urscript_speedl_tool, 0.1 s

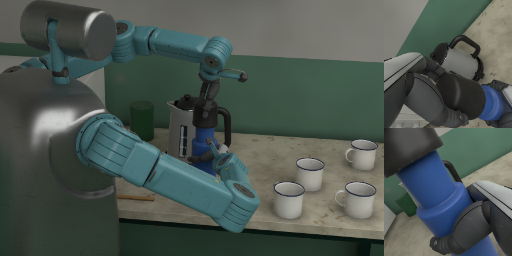R 33 812 1728, -75 34 57, 61 1 80, 58, tips 15 13 123, 20 91 127, 4 81 125. L 50 658 1716, -19 98 -1, 1 -1 -100, 65, tips 14 -6 125, 21 -87 125, 4 -85 125. Camera 952, 1 39 92, 100 -2 0

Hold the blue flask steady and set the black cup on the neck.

speedl(in_tool([0.000, 0.000, 0.000, 0.00, 0.00, 0.00]), a=5) # right
rq_move(135) # right
set_thumb([0.000, 0.000, 0.000]) # right
set_index([0.001, 0.010, 0.004]) # right
set_middle([0.009, -0.007, 0.001]) # right
speedl(in_tool([0.009, -0.001, 0.043, 0.00, 0.00, 0.00]), a=5) # left
rq_move(122) # left
set_thumb([0.000, 0.000, 0.000]) # left
set_index([0.000, 0.000, 0.000]) # left
set_middle([0.000, 0.000, 0.000]) # left
